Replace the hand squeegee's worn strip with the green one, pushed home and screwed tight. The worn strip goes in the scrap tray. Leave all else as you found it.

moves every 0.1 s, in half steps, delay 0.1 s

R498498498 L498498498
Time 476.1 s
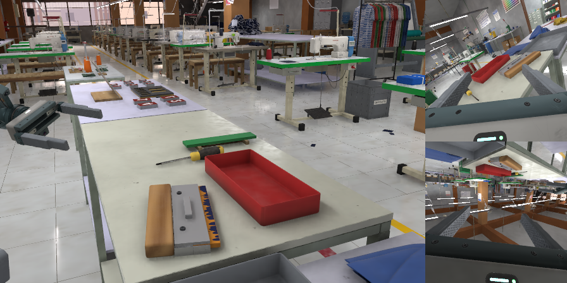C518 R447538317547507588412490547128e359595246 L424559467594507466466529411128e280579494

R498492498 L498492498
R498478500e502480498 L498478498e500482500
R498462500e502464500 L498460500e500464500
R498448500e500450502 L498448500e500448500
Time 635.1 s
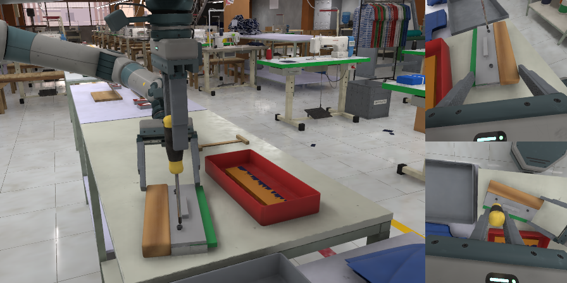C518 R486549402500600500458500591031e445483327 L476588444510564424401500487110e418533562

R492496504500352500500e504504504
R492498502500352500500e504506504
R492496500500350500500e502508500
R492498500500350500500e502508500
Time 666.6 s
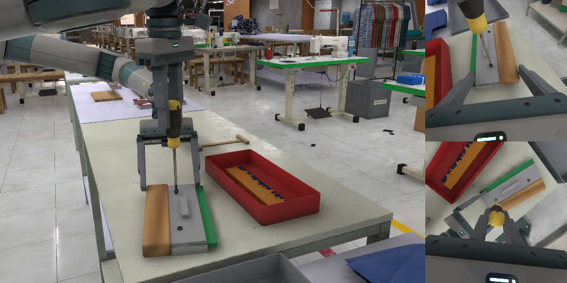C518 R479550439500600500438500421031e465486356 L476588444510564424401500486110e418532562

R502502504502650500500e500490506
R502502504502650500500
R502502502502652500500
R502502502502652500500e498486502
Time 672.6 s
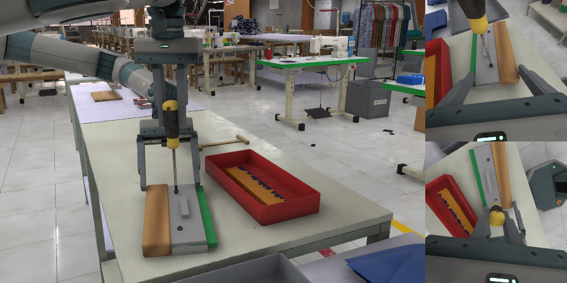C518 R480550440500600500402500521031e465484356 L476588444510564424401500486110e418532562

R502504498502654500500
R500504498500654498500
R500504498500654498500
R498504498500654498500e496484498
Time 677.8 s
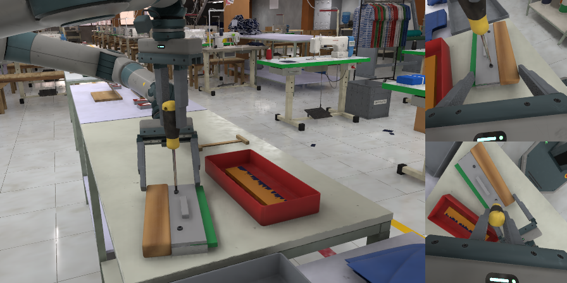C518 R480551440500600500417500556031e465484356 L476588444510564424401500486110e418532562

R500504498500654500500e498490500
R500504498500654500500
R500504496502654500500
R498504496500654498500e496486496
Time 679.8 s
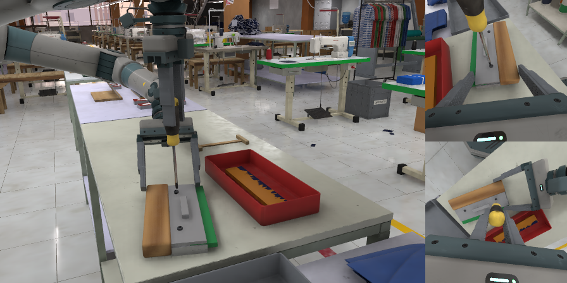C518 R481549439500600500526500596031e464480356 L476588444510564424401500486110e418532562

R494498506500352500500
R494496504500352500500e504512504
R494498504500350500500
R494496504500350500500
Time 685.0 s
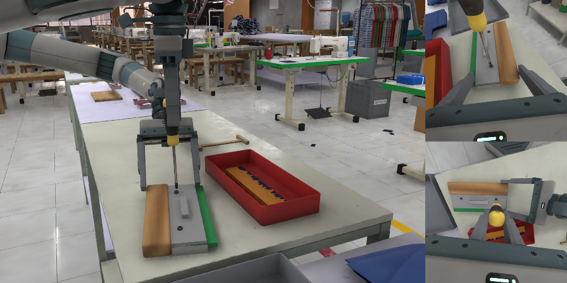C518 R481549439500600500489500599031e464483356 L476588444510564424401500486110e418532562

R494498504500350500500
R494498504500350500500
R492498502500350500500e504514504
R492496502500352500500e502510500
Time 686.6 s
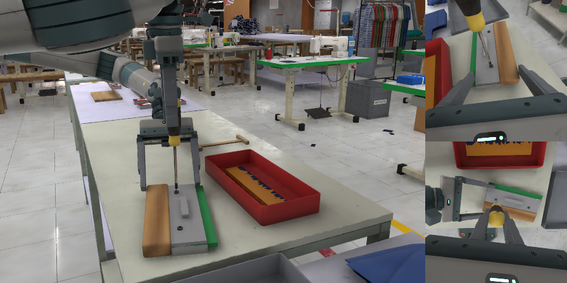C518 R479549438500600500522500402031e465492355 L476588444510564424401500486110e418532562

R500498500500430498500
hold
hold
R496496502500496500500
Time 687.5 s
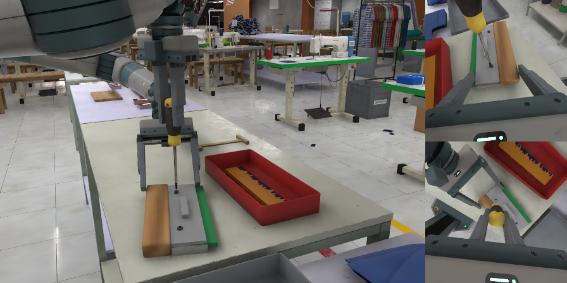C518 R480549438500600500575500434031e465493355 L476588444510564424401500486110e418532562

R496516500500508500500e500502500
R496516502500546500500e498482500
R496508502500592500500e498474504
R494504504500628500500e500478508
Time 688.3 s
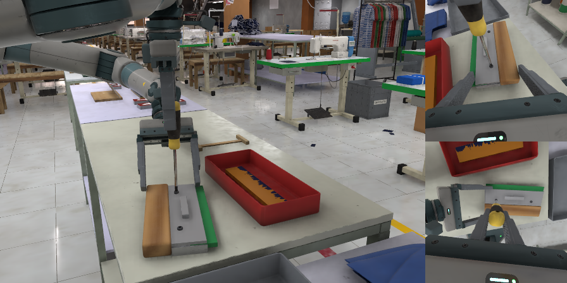C518 R479551439500600500503500400031e465489355 L476588444510564424401500486110e418532562

R498504504502654500500
R500504504502654500500e500490506
R500504504500654500500
R500504504500654500500
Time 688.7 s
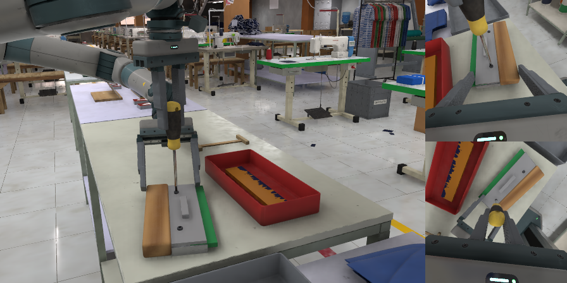C518 R479551439500600500420500440031e465487356 L476588444510564424401500486110e418532562

R502504504500654500500e500488504
R502504502500652500500e500496500
R502504500502650500500
R502504500500648500500
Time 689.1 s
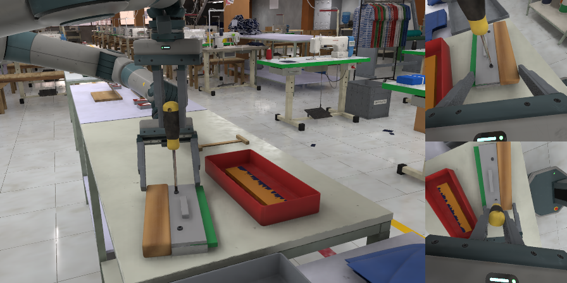C518 R480551440500600500402500521031e465484356 L476588444511564424401500486110e418532562

R502504500500650500500
R502504498500652500500
R500504498500652498500
R500504496500654498500e498490498
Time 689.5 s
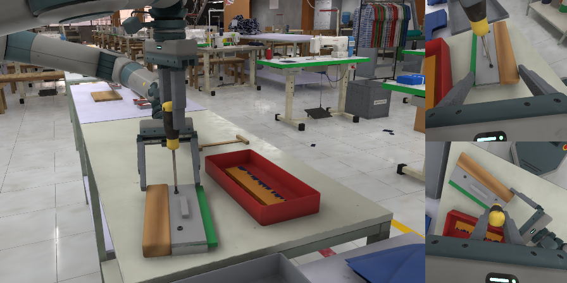C518 R481551439500600500450500586031e465484356 L476588444510564424401500486110e418532562

R498504496500654498500
R498504496500654500500
R498504496500654500500
R496502496500650500500e496482502
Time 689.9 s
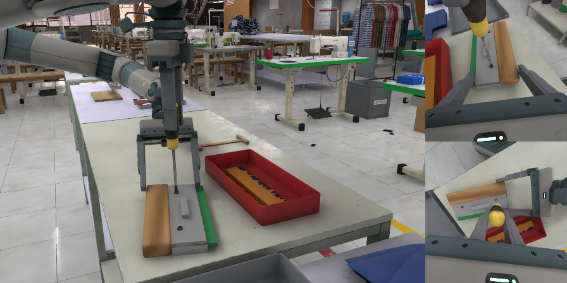C518 R481551439500600500522500598031e464482356 L476588444510564424401500486110e418532562

R496496498500608500500e494472502
R496486500500548498500
R498484502500474500500
R498486504500414500500
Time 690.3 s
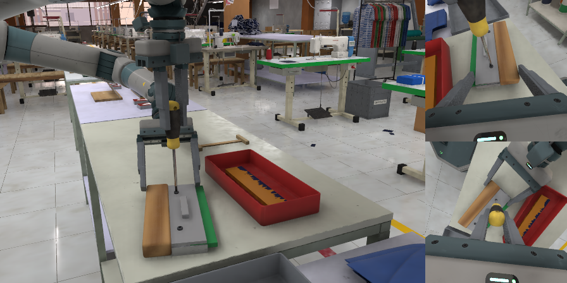C518 R481551438500600500576500565031e463478355 L476588444510564424401500486110e418532562

R498492504500378500500
R498496506500360500500e506514506
R498496506500354500500
R496496506500352498500
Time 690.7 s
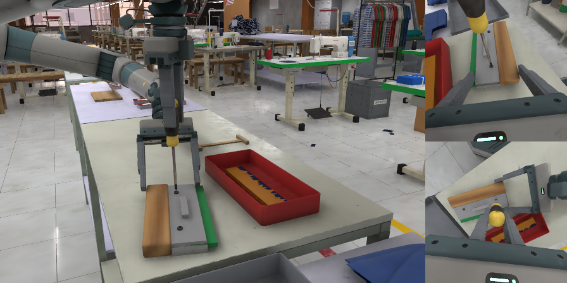C518 R481550439500600500530500595031e463480356 L476588444510564424401500486110e418532562

R496496504500352498500
R494498504500352500500e506516506
R494498504500352500500
R494498504500350500500
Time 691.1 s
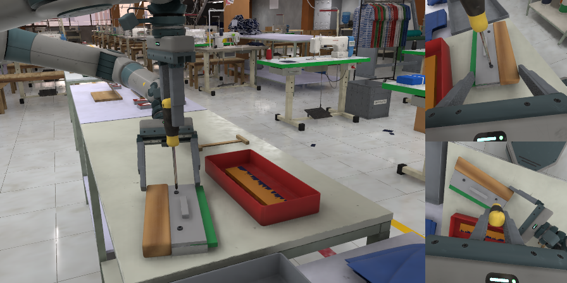C518 R481549439500600500441500581031e464482356 L476588444510564424401500486110e418532562

R492498502500350500500e504514504
R492498500500350500500e504514506
R492496500500352500500e504514506
R492496500500352500500e504516504
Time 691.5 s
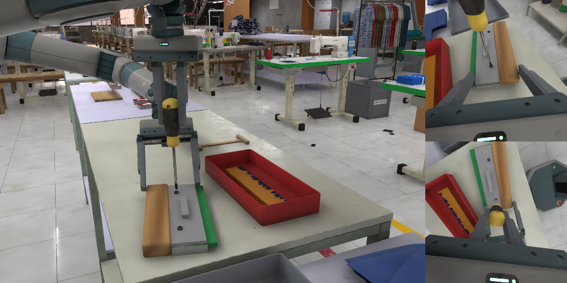C518 R480549440500600500400500509031e465484356 L476588444510564424401500486110e418532562

R494498498500352500500e502514500
R494498498500350500500
R494498498500350500500
R496498498498350500500
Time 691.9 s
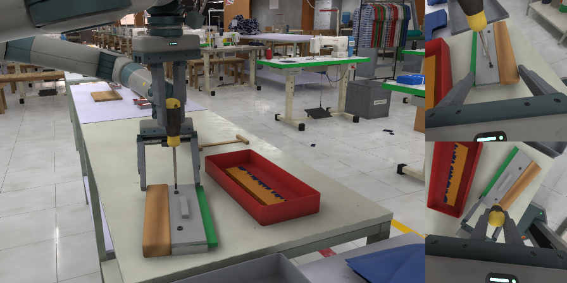C518 R479549439500600500426500432031e465486356 L476588444510564424401500486110e418532562

R496498498498350500500e504512504
R498498496498350500500
R498496498500350500500
R498498498500352500500e502512500
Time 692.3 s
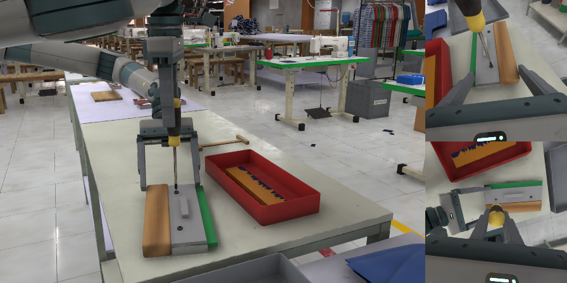C518 R479549439500600500501500400031e465489356 L476588444510564424401500486110e418532562

R498498498500352500500
R500504498500384500500
R498512498500430498500
R498514500
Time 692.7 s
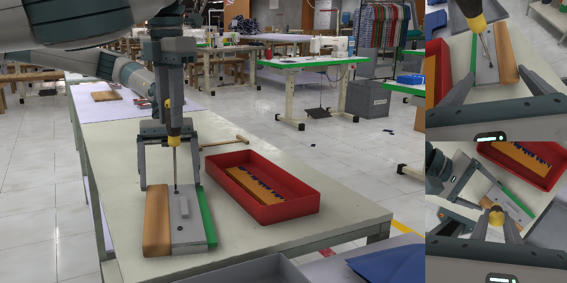C518 R480550438500600500569500428031e465491355 L476588444510564424401500486110e418532562

hold
R498504500500496500500
hold
hold
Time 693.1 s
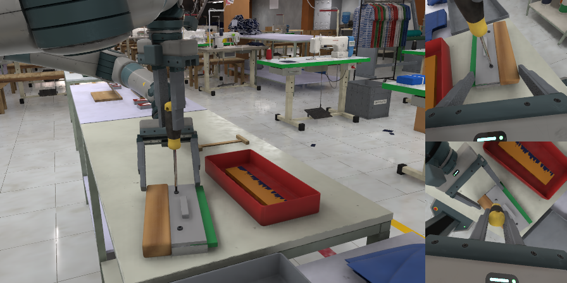C518 R480551438500600500575500434031e465492355 L476588444510564424401500486110e418532562

hold
R496504502500548500500
R496504504500596500500e502494508
R496504504500634500500
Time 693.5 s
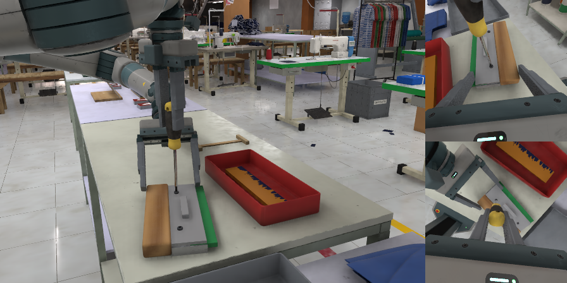C518 R480551438500600500567500426031e465492355 L476588444510564424401500486110e418532562

R496504506500648500500
R496504506500652500500e502494508
R498504506500654500500
R498504506500654500500e500486504
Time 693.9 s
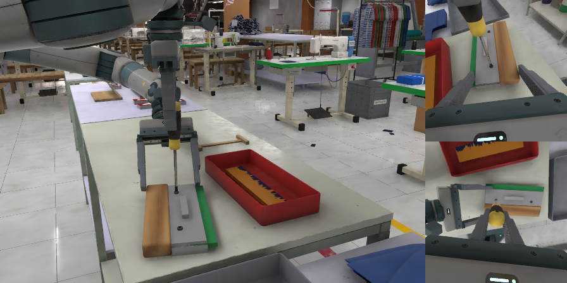C518 R479551439500600500493500400031e465490355 L476588444511564424401500486110e418532562

R498504506500654498500
R500504504500654498500
R500504504500654498500
R502504504500654500500e500490502
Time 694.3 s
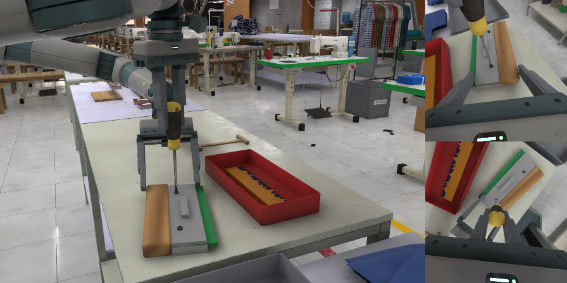C518 R479551439500600500420500440031e465488356 L476588444510564424401500486110e418532562

R502504502500654498500
R502504502500656498500
R502504500500656498500
R502504500500656498500e500492502
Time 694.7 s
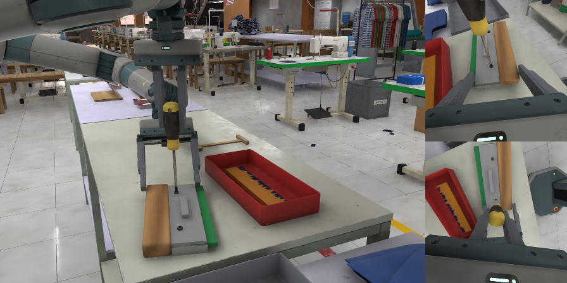C518 R480551440500600500402500521031e465486356 L476588444510564424401500486110e418532562

R502504498500654498500
R502504498500654498500
R502504498500654498500e498490500
R502504496500654500500
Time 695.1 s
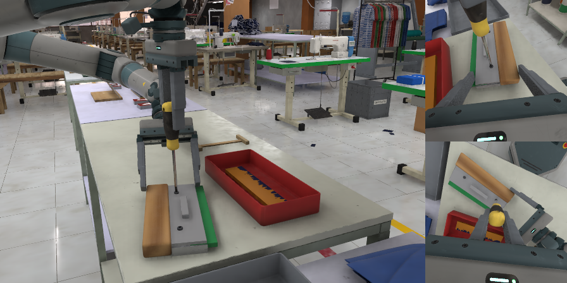C518 R481551439500600500451500587031e465484356 L476588444511564424401500486110e418532562

R500504496500654498500
R498504496500654498500e496486496
R498504496500654498500
R496504496500648498500
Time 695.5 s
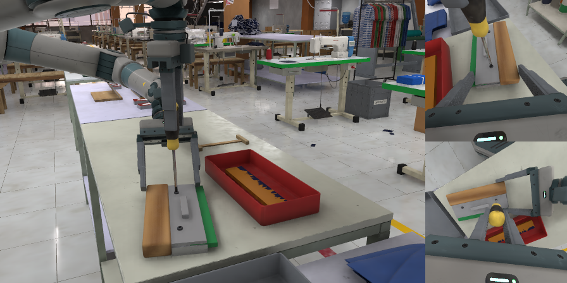C518 R481551439500600500534500594031e464482356 L476588444510564424401500486110e418532562

R498496498500604500500
R498486500500544500500
R498484502500470500500
R498486504500412498500e502500504
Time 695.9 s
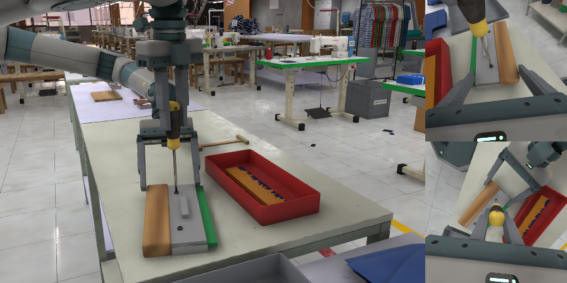C518 R481551438500600500575500566031e463481355 L476588444510564424401500486110e418532562

R498492504500376498500e504506506
R498496504500360500500e506510510
R498496506500354500500
R496498506500352500500
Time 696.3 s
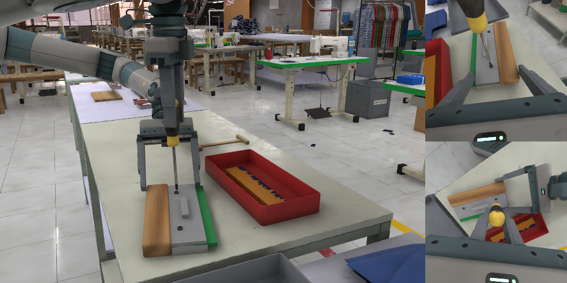C518 R481550439500600500518500598031e464481356 L476588444510564424401500486110e418532562

R494498506500350500500
R494498504500350500500e506516508
R494498504500350500500
R494496504500350500500
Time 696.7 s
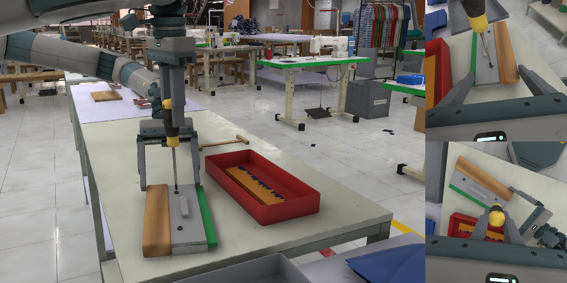C518 R481550439500600500439500579031e465484356 L476588444510564424401500486110e418532562

R492496502500352500500e504514504
R492498500500352500500e502510500
R492498500500352500500
R494498500500350500500
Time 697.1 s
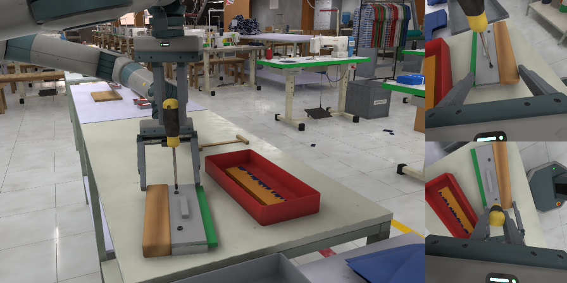C518 R480550440500600500400500508031e465486356 L476588444510564424401500486110e418532562

R494498498500350500500
R494498498500350500500e502514500
R494498498500350500500
R494496496500350500500
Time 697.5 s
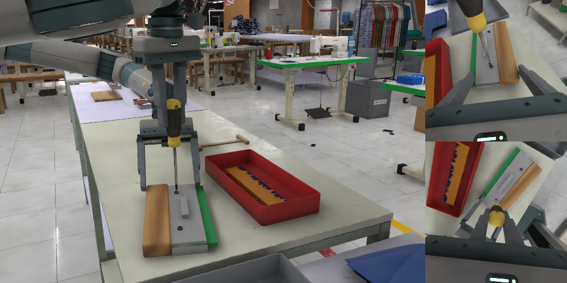C518 R480550439500600500428500431031e465488356 L476588444510564424401500486110e418532562

R496496496498350500500
R498498498500352500500e502512502
R498498498500352500500
R500498498500352500500
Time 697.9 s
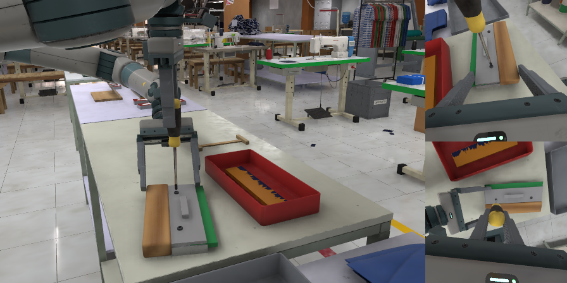C518 R479550439500600500503500400031e465490355 L476588444510564424401500486110e418532562

R500498498500354498500
R500506498500388498500e502512502
R498514500
R496514502500508500500
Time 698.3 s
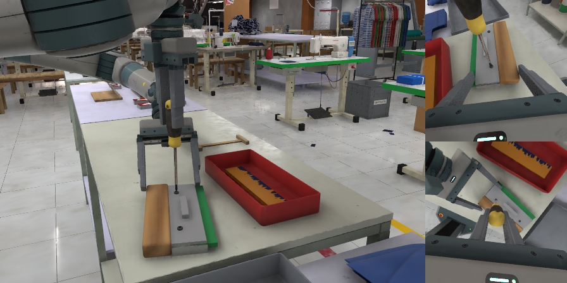C518 R480550438500600500566500425031e465492355 L476588444510564424401500486110e418532562

R494508502500574500500
R494504504500618500500
R494504504500640500500e502494508
R496504506500648500500
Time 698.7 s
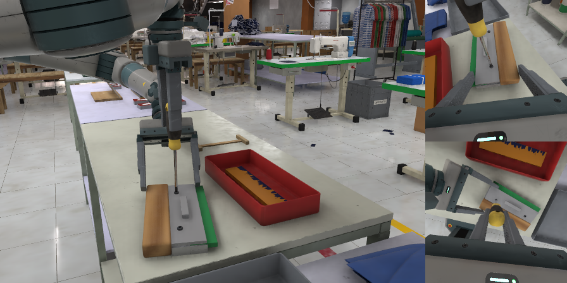C518 R479551438500600500548500412031e465493355 L476588444510564424401500486110e418532562

R496504506500650500500
R498504506500650500500e500488504
R498504506500650500500
R500504504500652500500
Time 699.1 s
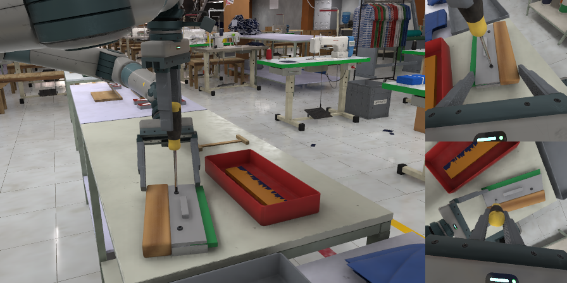C518 R479551439500600500459500409031e465491356 L476588444511564424401500486110e418532562

R500504504500652498500
R500504504500652498500
R500504502500652498500e500492500
R502504502500652498500
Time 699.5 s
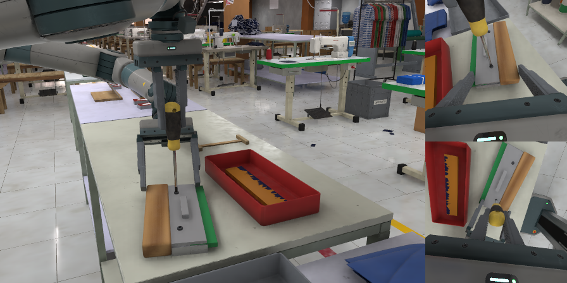C518 R480551440500600499405500470031e465489356 L476588444510564424401500486110e418533562

R502504502502652498500
R502504500500650498500e498488498
R502504500500650498500
R502504498500640498500
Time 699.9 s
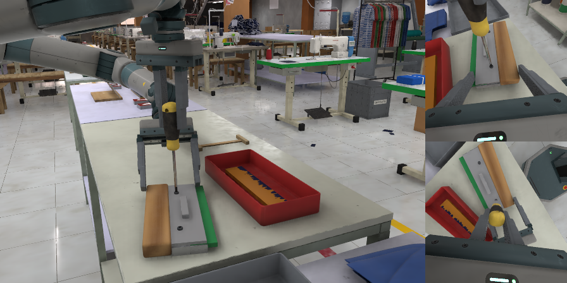C518 R480551440500600500409500542031e465487356 L476588444510564424401500486110e418532562

R502504498500626498500
R502504498500614500500
R500504498500608500500
R500504498500608498500e498490496
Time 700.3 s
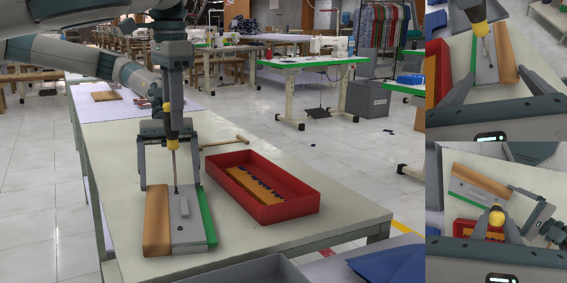C518 R481552439500600500467500594031e465485356 L476588444510564424401500486110e418532562

R498504498500606498500
R498504498500582498500
hold
hold
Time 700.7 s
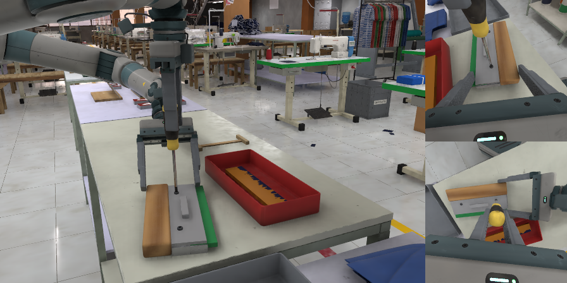C518 R481552439500600500517500599031e464484356 L476588444510564424401500486110e418532562

hold
hold
hold
R500504500500528500500
